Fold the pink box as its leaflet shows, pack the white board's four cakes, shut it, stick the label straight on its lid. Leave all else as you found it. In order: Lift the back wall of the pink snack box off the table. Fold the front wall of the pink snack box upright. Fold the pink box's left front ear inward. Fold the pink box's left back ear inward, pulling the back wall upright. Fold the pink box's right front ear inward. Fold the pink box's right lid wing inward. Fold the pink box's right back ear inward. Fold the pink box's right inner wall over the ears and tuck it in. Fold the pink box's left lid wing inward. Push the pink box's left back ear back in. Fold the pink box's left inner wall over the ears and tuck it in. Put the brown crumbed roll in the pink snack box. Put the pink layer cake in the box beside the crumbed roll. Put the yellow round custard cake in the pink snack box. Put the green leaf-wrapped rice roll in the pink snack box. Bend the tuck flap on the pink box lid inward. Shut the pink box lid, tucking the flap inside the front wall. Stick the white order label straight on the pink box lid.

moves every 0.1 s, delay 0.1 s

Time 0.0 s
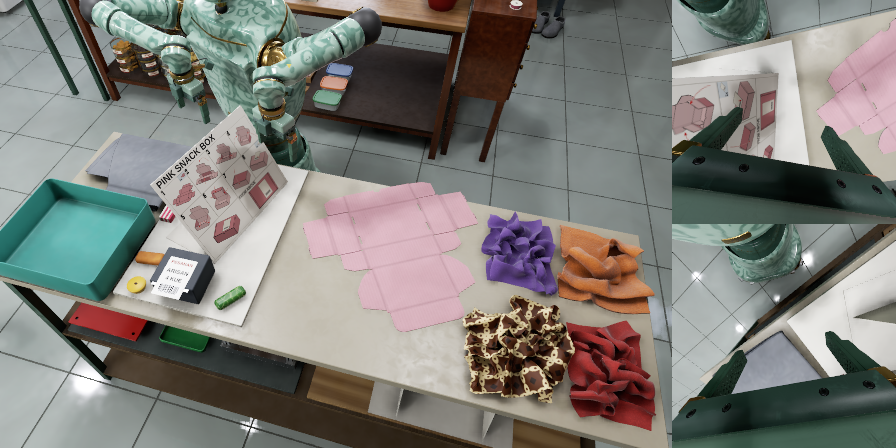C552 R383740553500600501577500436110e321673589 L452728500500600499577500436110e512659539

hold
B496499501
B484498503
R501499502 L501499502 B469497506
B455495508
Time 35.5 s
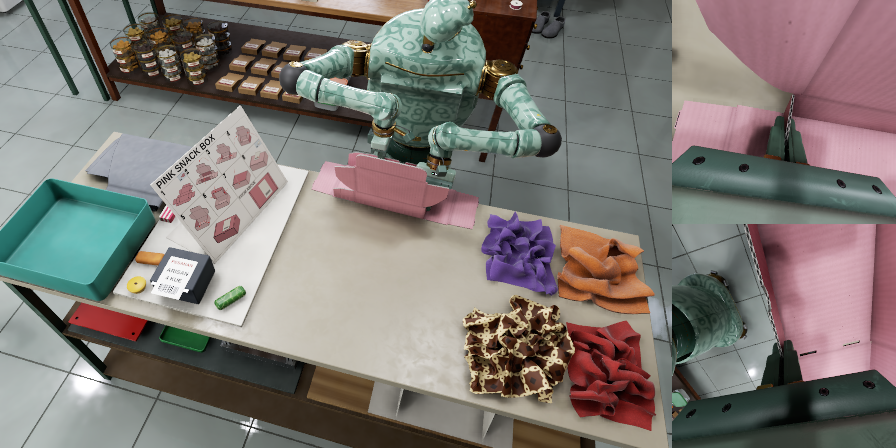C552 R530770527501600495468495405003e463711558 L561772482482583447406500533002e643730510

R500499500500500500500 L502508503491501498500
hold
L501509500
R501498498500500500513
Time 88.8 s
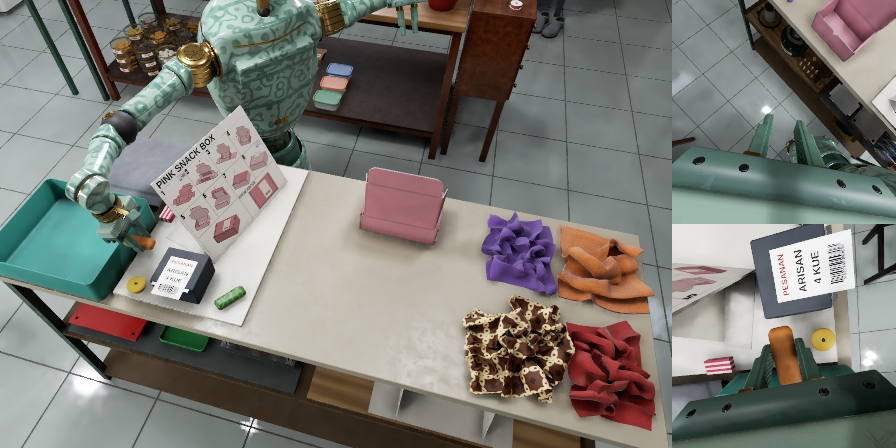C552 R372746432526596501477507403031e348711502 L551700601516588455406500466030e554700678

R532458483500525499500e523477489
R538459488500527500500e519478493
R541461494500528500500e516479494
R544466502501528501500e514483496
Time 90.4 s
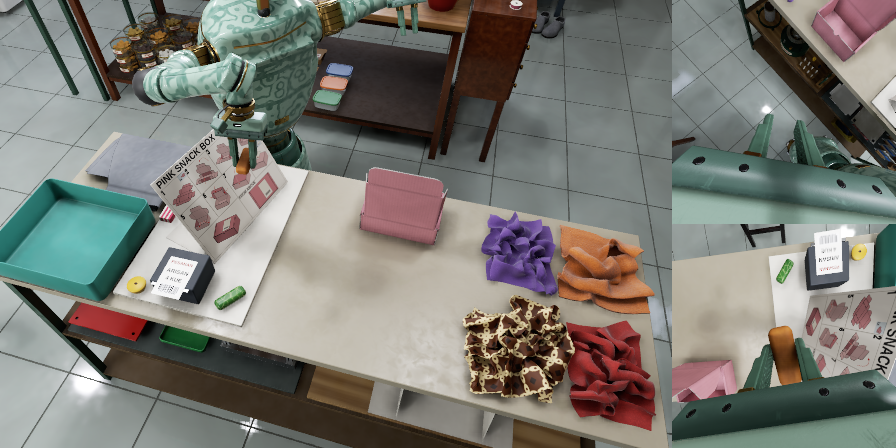C552 R442700457495597477402499519031e382674498 L551700601516588455406500466030e554700678

R508495508
hold
hold
hold
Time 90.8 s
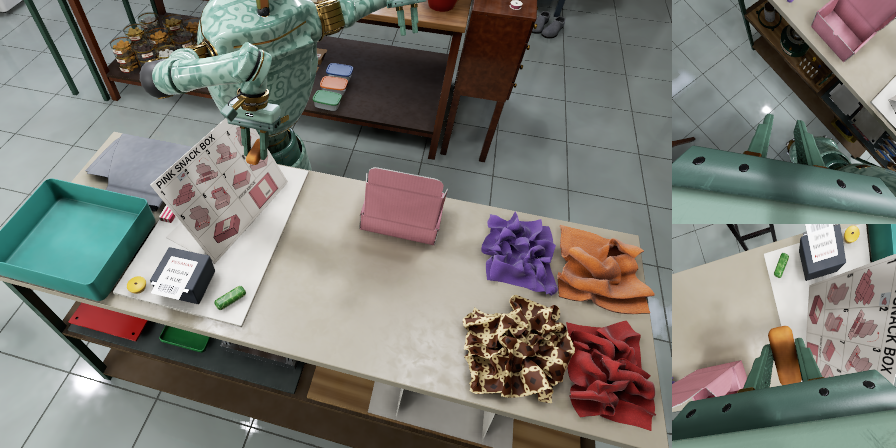C552 R446698461493597477404500528031e387670500 L551700601516588455406500466030e554700678

hold
B500503500
B502511500
B504522500
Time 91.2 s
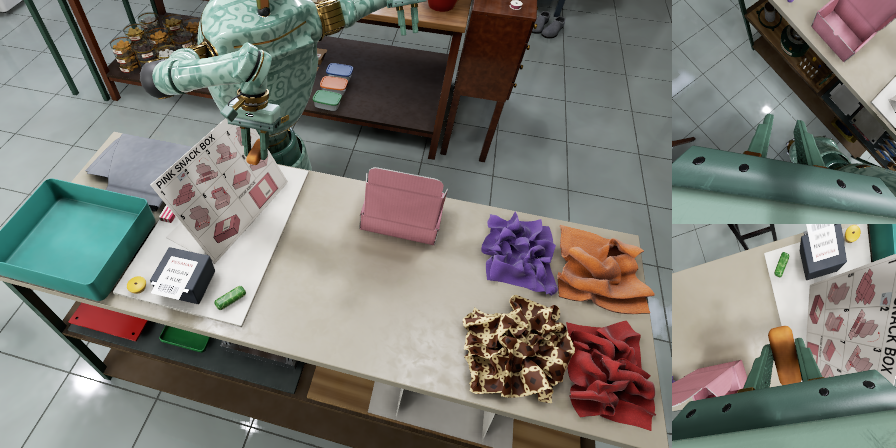C552 R447698461494597477404500528031e389670501 L552700602516588455406500466030e556700679

B505534500
B506544499
B508552499
B509557499
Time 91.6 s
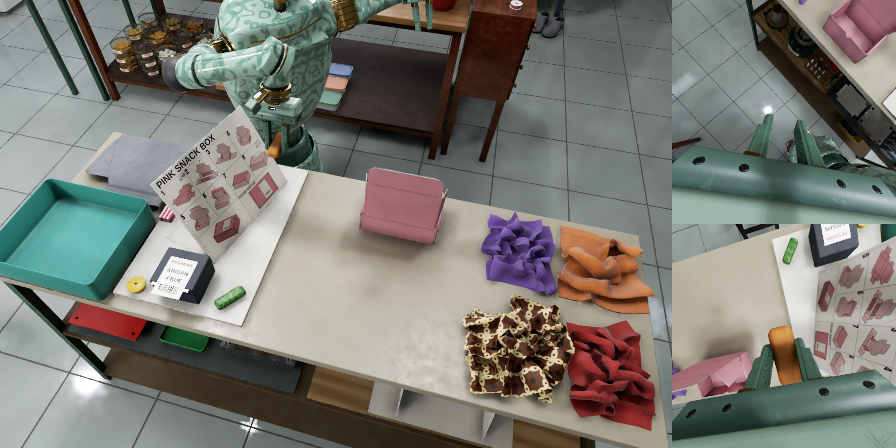C552 R461698468493597477404500528031e399670506 L566700609516588455406500466030e566700684

B509560500
B509560500
B508558499
B508553499
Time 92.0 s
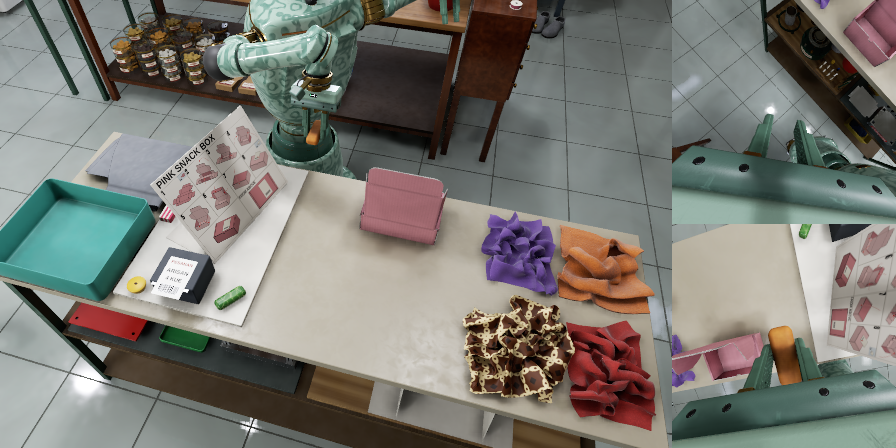C552 R484698479493597477404500528031e422670517 L589700620516588455406500466030e589700695

B507546499
B506536500
R498500500 B504526500
B502513500
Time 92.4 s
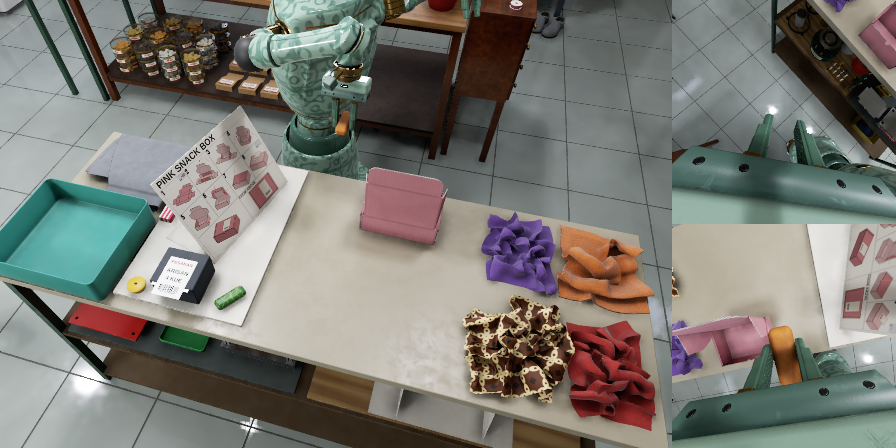C552 R500698487493597477404500529031e440670526 L606701627516588455406500466030e607700703

hold
hold
hold
hold
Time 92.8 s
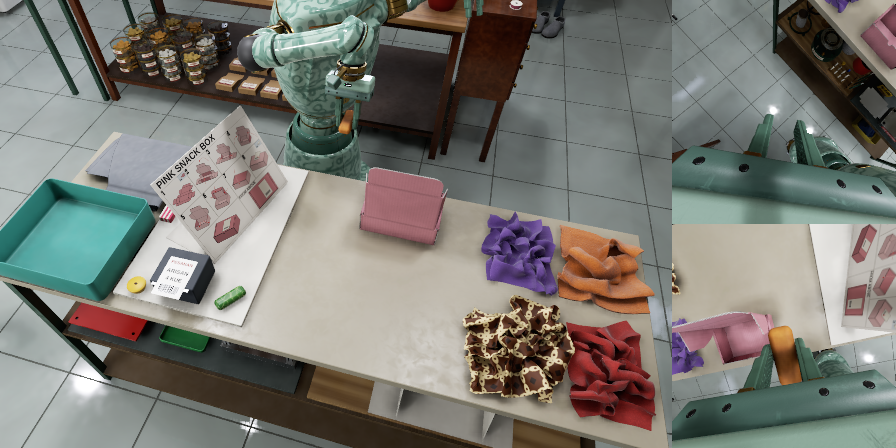C552 R501698488493597477404500529031e443670527 L606700628516588455406500466030e610700705

hold
hold
R501502501
R515516505501500500500
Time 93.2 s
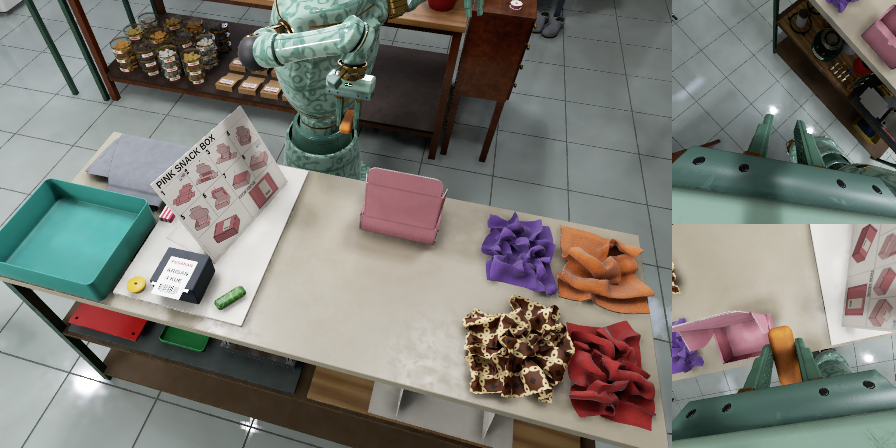C552 R501698488493597477404500529031e443670527 L607700628516588455406500466030e610700705

R529532508502500501500
R535541509502500501500
R535542510502500500500
R533542509502500500500
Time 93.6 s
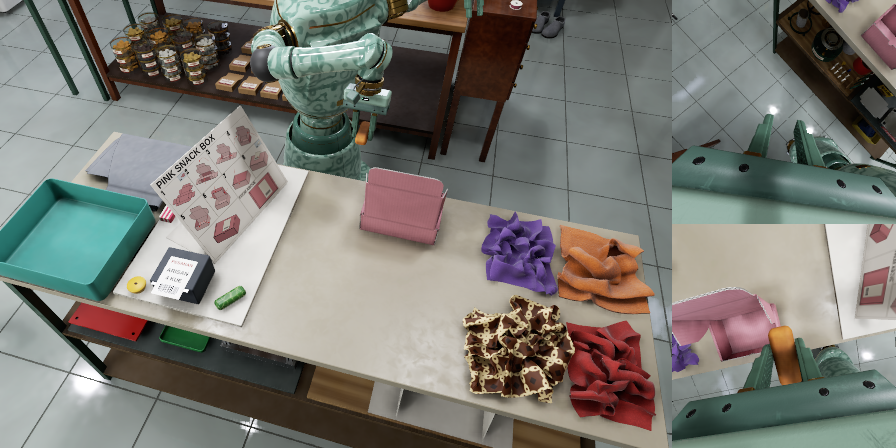C552 R515714492492598480404498529031e452679524 L607700628516588455406500466030e610700705

R531543506502500500500
R529545501
R526546495500500499500
R521548489499500499500
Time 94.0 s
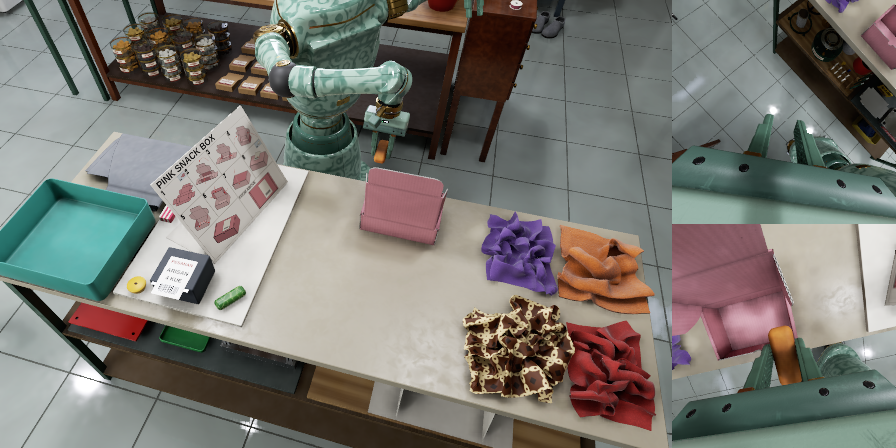C552 R526731493492598482404497529031e461687523 L607700628516588455406500466030e610700705

R516547483497500499500
R510547477496500499500
R506543475496500499500
R502526483
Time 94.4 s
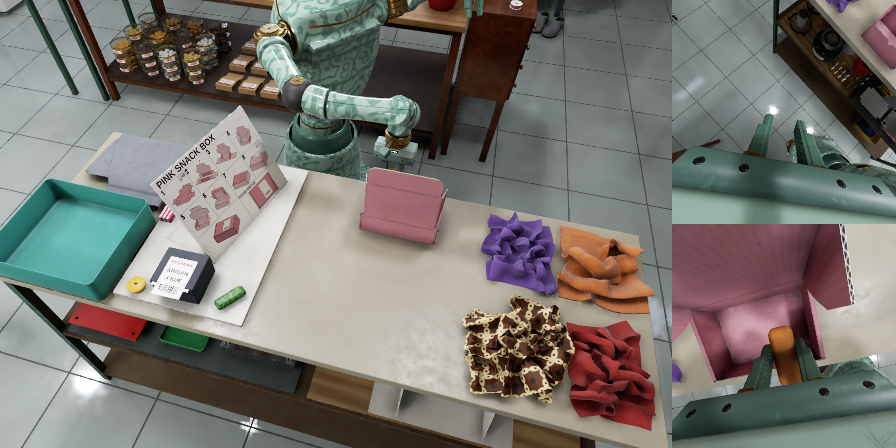C552 R533752485493597479404499529031e469700523 L607700628516588455406500466030e610700705

R499508493
hold
R499499500499500500500
hold
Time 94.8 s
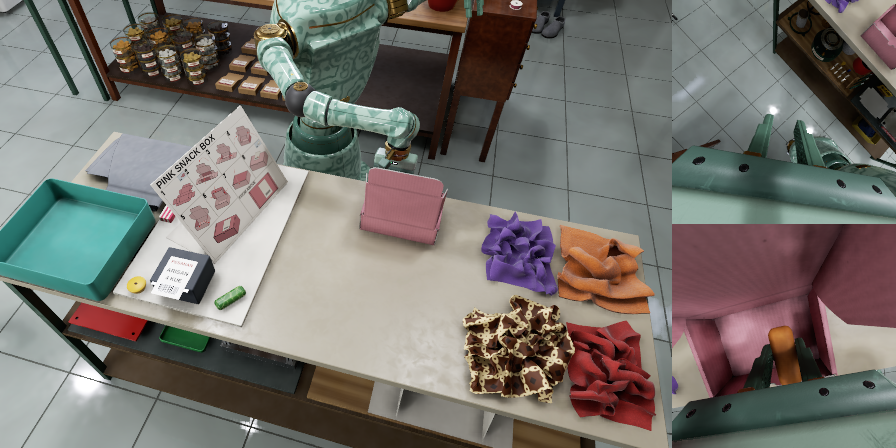C552 R533756482493597477404500529031e470704523 L607700628516588455406500466030e610700705

R499501500
R494509501500499500500
R489519501
R488527499
